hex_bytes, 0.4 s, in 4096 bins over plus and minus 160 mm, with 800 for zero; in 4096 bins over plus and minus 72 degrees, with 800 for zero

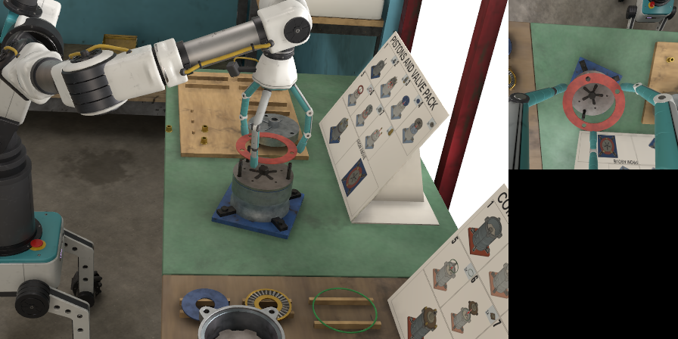R 94 758 1300, -1 100 0, 37 0 93, 120, tips 0 -64 199, 57 34 200, -58 34 199. Base. Camera 908, 5 53 85, 100 -9 0

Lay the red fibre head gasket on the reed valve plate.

803802848800800800667800800800800800800800800800800800800
